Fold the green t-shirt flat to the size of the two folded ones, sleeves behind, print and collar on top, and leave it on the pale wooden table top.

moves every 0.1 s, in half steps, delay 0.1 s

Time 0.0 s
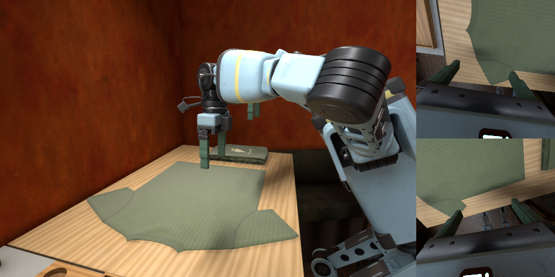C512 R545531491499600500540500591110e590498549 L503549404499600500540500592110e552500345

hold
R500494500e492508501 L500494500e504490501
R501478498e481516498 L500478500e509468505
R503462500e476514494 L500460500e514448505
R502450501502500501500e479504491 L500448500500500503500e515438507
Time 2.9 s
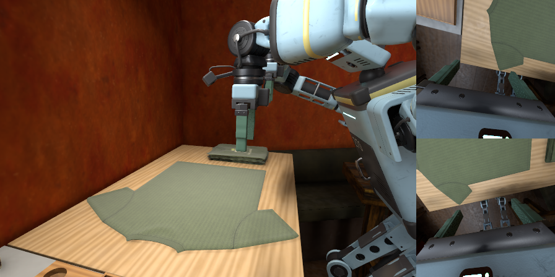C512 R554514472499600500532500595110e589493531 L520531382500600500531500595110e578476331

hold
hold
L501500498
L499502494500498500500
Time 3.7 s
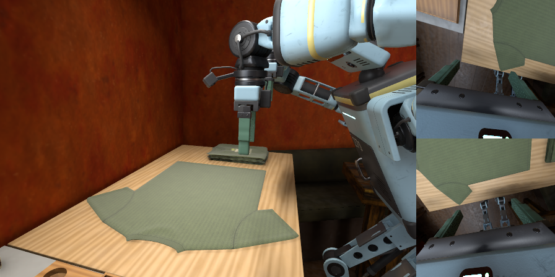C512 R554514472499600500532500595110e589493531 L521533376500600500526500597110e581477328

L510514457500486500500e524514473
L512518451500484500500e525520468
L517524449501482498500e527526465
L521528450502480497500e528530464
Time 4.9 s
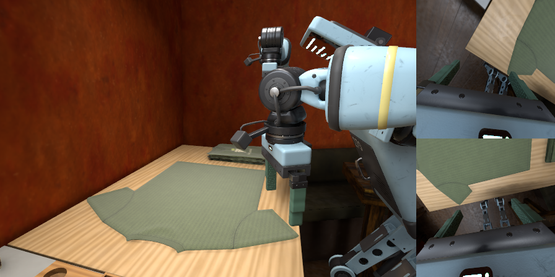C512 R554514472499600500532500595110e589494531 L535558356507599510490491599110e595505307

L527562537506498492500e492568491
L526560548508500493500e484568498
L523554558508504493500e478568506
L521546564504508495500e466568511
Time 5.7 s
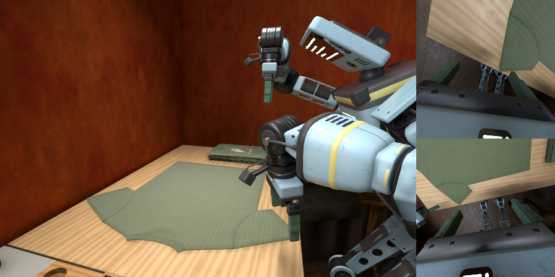C512 R554513472499600500532500595110e589493531 L545579382515598515498485599110e582531312

L520516572498516503500e448526538
L521510567496516505500e450518537
L520508562497518508500e453510537
L520504556497518508500e455504538
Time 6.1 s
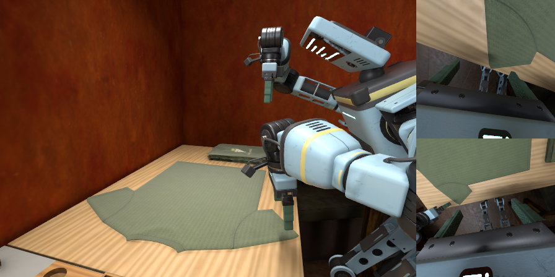C512 R554514472499600500532500595110e589493531 L549581397512599510511488599110e571536320

L517502549495516509500e458498538
L515500542495514509500e462494536
L516498535494514508500e465490531
L513498528494512508500e469490529
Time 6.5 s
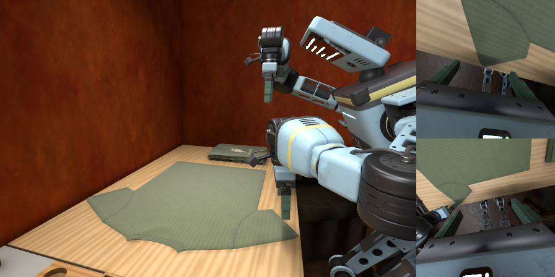C512 R554514472499600500532500595110e589493531 L553582406507600505523494597110e563535328

L510498523495510509500e476488524
L508500519497508508500e480490522
L506498515496508505500e482490519
L505498509496506505500e488492516
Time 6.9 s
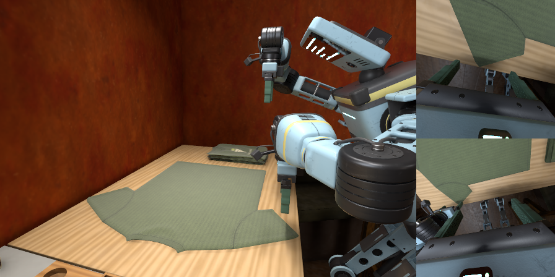C512 R554514472499600500532500595110e589494531 L555581410502600501529498596110e558532333

L502498507e491494511
L502500504499502502500
hold
hold
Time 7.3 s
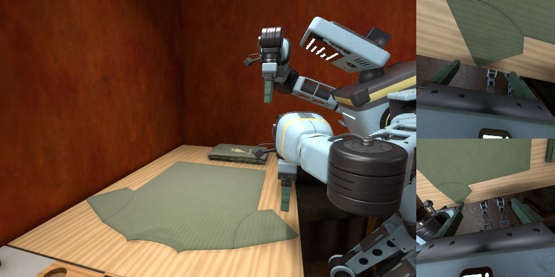C512 R554514472499600500532500595110e589494531 L555581411500600500531500595110e557532334

hold
R503512515500500500460e508496519 L500504500500500500460
R507524531500500500460e519494540 L500508500500500500460
R510534546500500500460e528492555 L501510498500500500460
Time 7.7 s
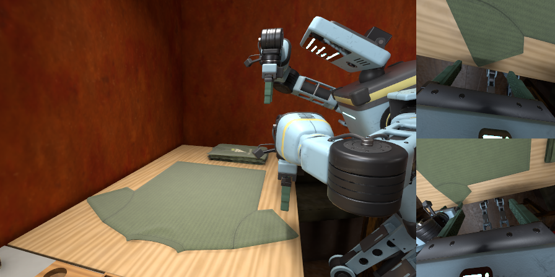C512 R555516475499600500532500595086e590493535 L555582411500600500531500595088e557532334

R511540551500500500462e535490560 L501512498500500500461
R514544557e542486563 L501512498
R515552562e545494566 L503516500
R516558568e539514564 L503518500
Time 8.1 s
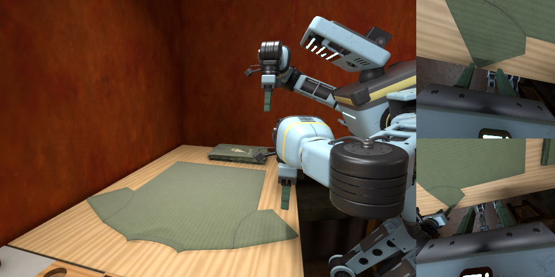C512 R558526487499600500532500595048e599491548 L556585411500600500531500595049e557533334

R514562569e536532564 L500518500
R515570572e536544564 L500518497
R516572574e540546562 L501518498
R516578574e543550559 L501520498
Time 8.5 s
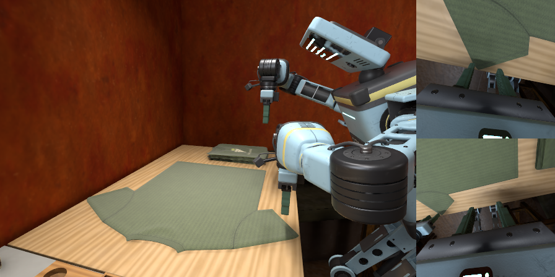C512 R561541502499600500532500595048e607499562 L556589411500600500531500595049e558535333

R515582572e544552554 L501520498
R514584569e544546547 L501520498
R515588565 L501522498
R515592559 L501520498
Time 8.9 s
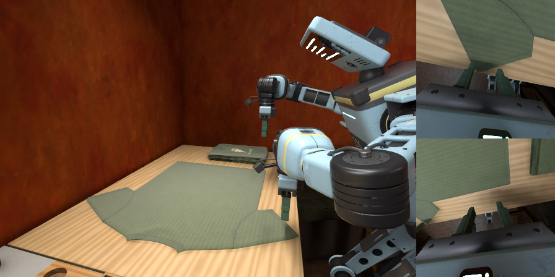C512 R564560517500600500532500595048e617510573 L556594410500600500531500595049e558537333

R511588551500500500500 L500516500
R510590546 L500520500
R508590539 L500520500
R507586531 L500516500
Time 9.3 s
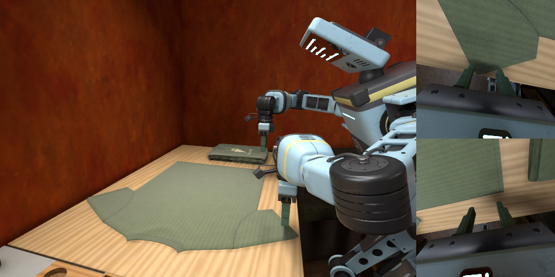C512 R567579527500600500531500595048e624520578 L556597410500600500531500595049e559539333

R506582525 L501516498
R504574518 L501514498
R501568511 L500514500
R501558506 L499510502
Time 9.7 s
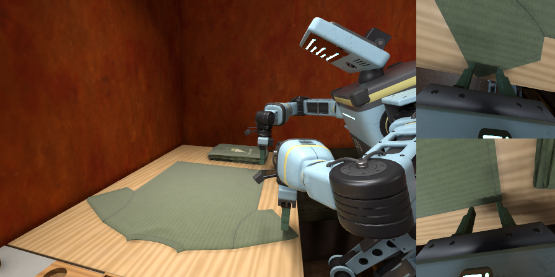C512 R568595531500600500531500595048e626528579 L556600410500600500531500595049e559540333

R500548503 L500508500
R499526502 L500504500
R500508500
R500500500
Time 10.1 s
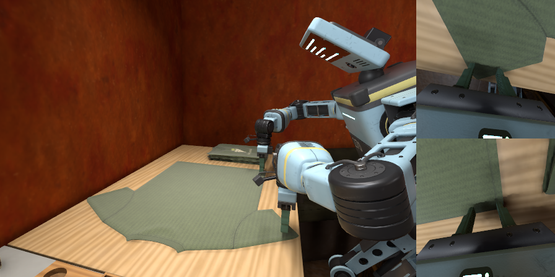C512 R568602532500600500531500595048e626531578 L556602410500600500531500595049e559541333

hold
L500502500
R500502500 L500504500
R500506500 L500506500
R502510501 L500510500
R502512501 L500514500
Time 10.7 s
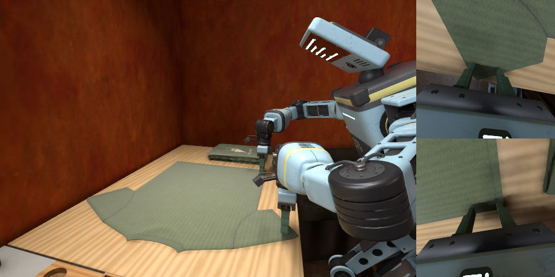C512 R568603532500600500531500595048e626532578 L556603410500600500531500595049e559541333

R502514501 L500514500
R502514501 L500514500
R502512501 L500510500
R500508500 L500508500
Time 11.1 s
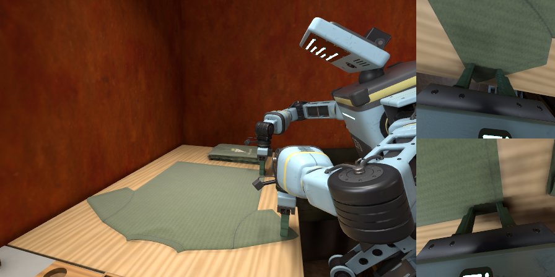C512 R568606532500600500531500595048e626533578 L556605410500600500531500595048e559542333

hold
hold
R498504499498500499494 L500508500500498500494
R498504496498500499490 L500506500500498500490
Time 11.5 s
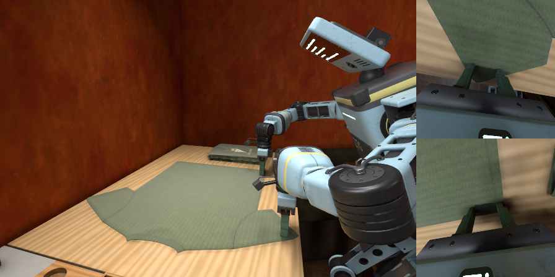C512 R568606532500600500531500595047e626533578 L556605410500600501531499595043e560542333

R498504493
R498504493500500500494 L501506498498500499493
R498504493
R498504493500500500495e495498496 L500506497497500500495
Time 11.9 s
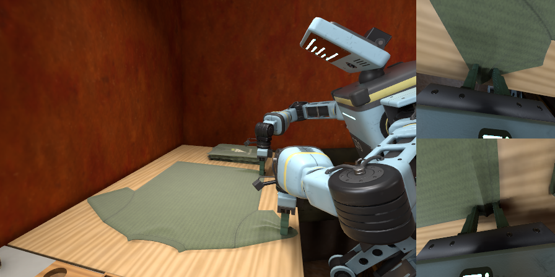C512 R568606531500600500532500595032e625533578 L556605411500600501531499595032e559542334

R499504492e492494497
R498506493498500499495 L500506497500500500495
R498504493
R498504493500500500494 L500506497498500499495
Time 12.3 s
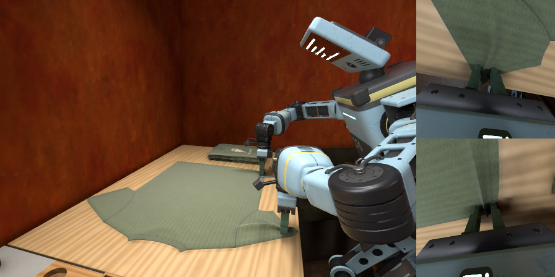C512 R567606530500600500532500595023e624532577 L556605411500600501531499595023e560542333

R498506493
R499504494498500499495 L501506498500500500494
R499504492
R499506492500500500496 L502506497498500499496
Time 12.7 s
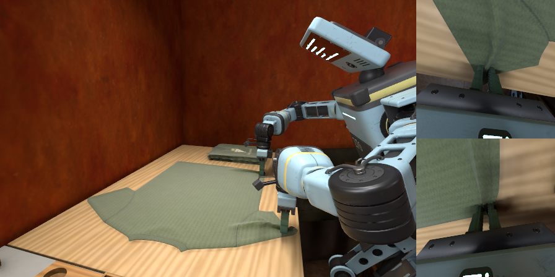C512 R567606529500600500532500595013e623533577 L556605411499600501531499595013e560542333

R499504492
R498504493
hold
R500504497
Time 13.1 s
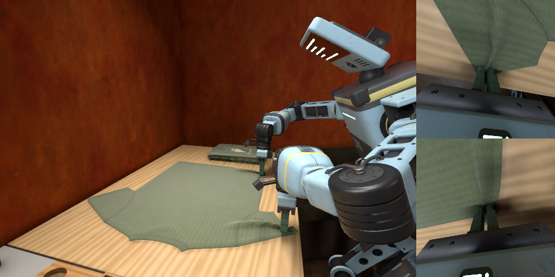C512 R566606528500600501532499595008e622533576 L556605411500600501531500595008e560542333

R501504498498498499495 L501506498498500499495
hold
hold
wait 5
R498496499 L500492500
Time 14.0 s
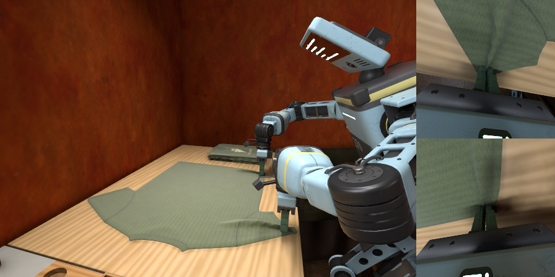C512 R566606527500600500531500595004e622533576 L556605411500600500531500595004e559542334

R498488499 L496478502
R496482499 L491466505e492480504
R493480502 L486458505
R489480504 L481454505
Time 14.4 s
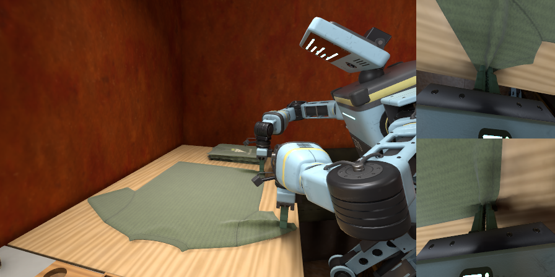C512 R566603527500600500531500595004e622531576 L555600411500600500531500595004e558539334

R489478504 L475452509
R486476505 L471450511
R486476505500500497500 L467448510498500499500
R484474505 L463446512500500497500
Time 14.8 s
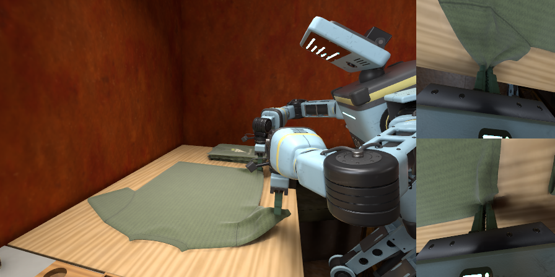C512 R563598528500600500531500595004e621529576 L549589413500600500531500595004e556535336

R481474505500500497500 L459446514498500496500
R479476507498500496500 L455448516498500496500
R478476508498500496500 L452448516498500496500
R477476507498500496500 L449450516e481472528
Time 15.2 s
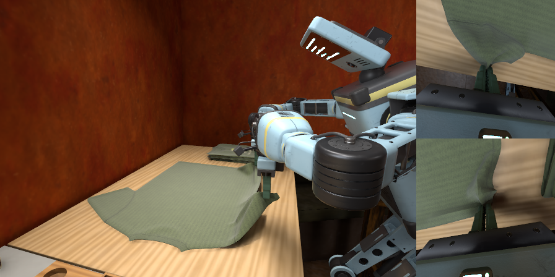C512 R559593530503600499531500595004e618527574 L540577416503600499531500595004e552531342

R477476507 L448450518500500497500
R475476509500500497500 L444452520498500496500
R473478509499500494500 L441454520498500496500
R470480509 L437456522498500496500e481472541
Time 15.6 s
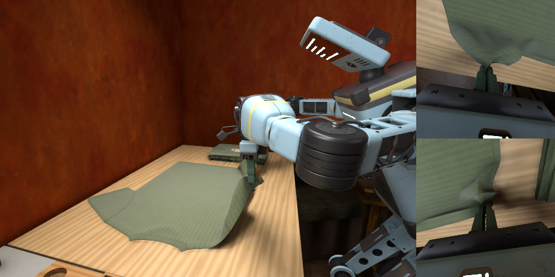C512 R554587532506600498531500595004e615525572 L529567420507600498531500595004e547526350

R470480509500500497500 L434460520e482458542
R470482509500500497500 L433464521498500499500e483462548
R470486509498500496500 L432472523498500499500e484464553
R469494511 L432488523497500498500e487472553
